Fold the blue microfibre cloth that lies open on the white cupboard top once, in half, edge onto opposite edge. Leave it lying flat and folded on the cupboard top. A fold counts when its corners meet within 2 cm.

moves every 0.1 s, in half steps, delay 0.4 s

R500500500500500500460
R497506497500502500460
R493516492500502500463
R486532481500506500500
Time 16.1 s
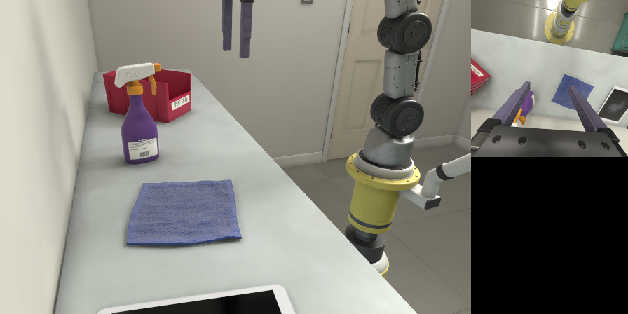C527 R500532430500600500538500407080e572477438

R477552470500510500500
R467570459500512500500
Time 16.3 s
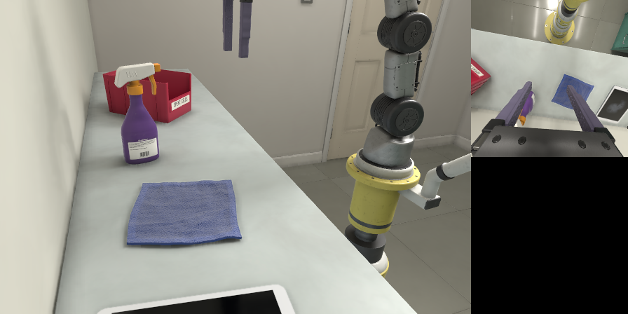C527 R499533430500600500537500407059e572477438

R462582453500514500500
R460586450500514500500
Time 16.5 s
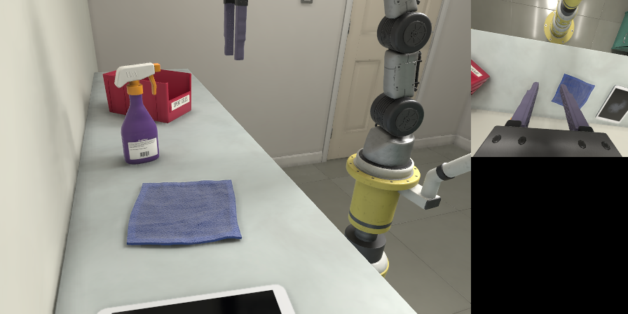C527 R498536428500600500536500407036e570477438

R460588450500516500500
R460588450498516501500
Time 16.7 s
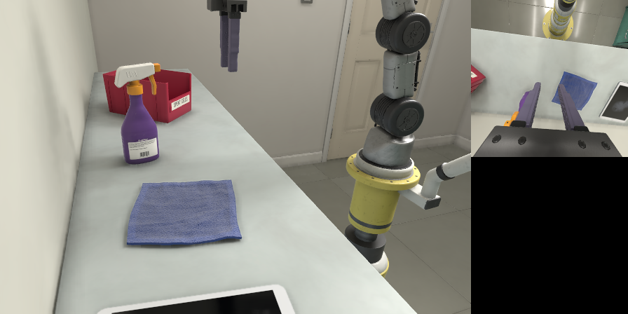C527 R494543424500600500531500405036e566479436

R460586450498516501500
R462580453500514500500
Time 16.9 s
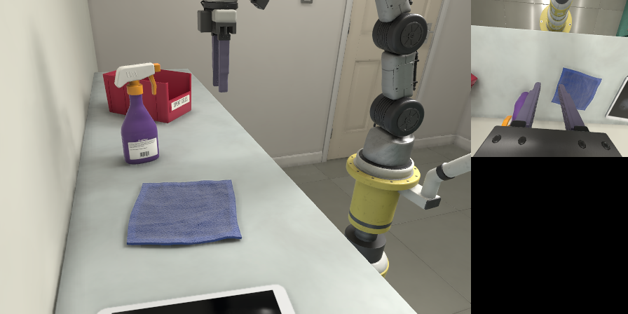C527 R490553418500600501526500403036e561481434

R466572458500512500500
R474556467498510501500
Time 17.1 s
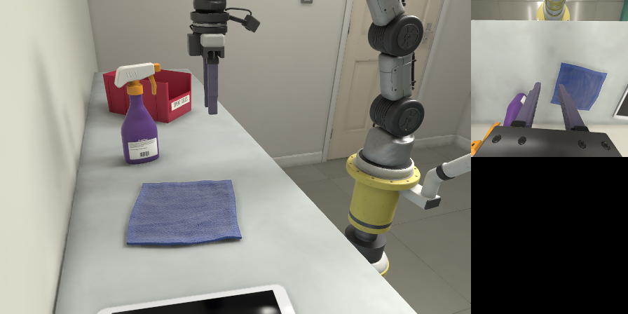C527 R486563413500600500520500402036e554485430

R483536480498506501500
R491518489
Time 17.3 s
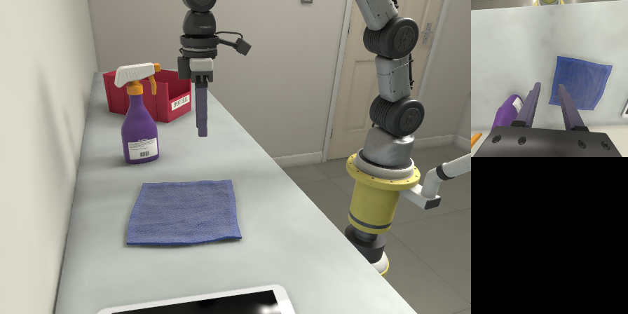C527 R481572407501600501515500401036e548489427

hold
hold
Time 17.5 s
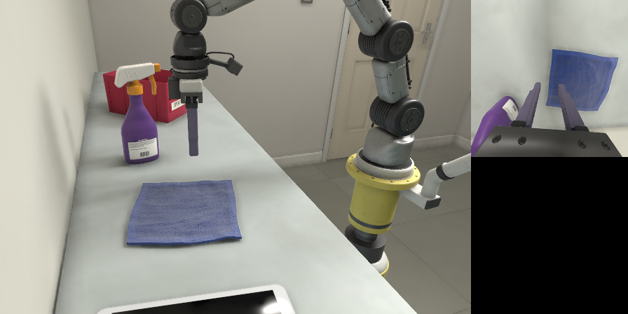C527 R478578404501600500511500401036e544493425

hold
hold
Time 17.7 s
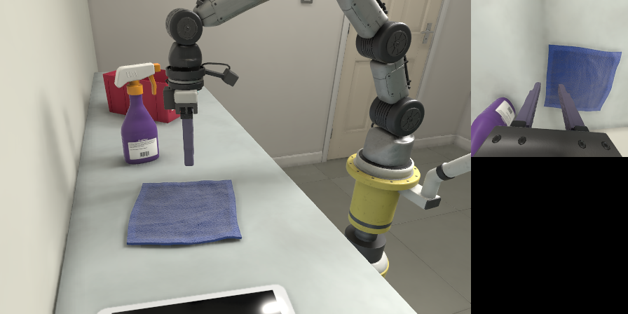C527 R477581402501600500510500400036e542494424

R498508501
R498520501
R498538501500502500500
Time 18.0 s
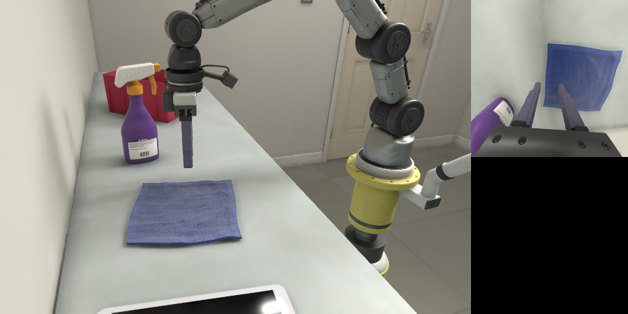C527 R477581402500600500510500400036e543494424

R497550500
R497550500
R498540501
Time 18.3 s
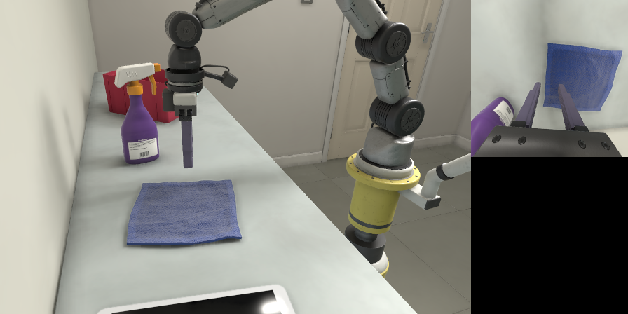C527 R477582402500600500510500400036e542494424

R500528500
R500518500501500502493
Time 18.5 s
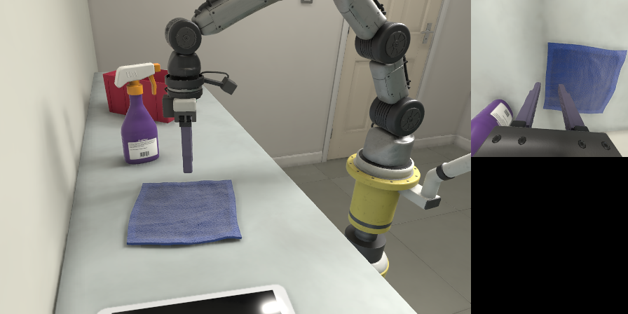C527 R477586402500600500509500400036e540496423

R500510497
R500504494500500500492
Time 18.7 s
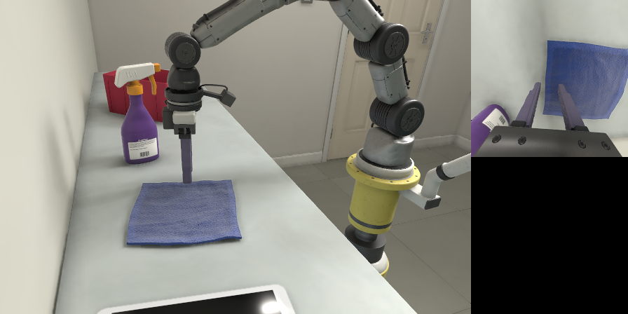C527 R477592402500600500509500400036e539498423

R501502492
R502502490500500500490
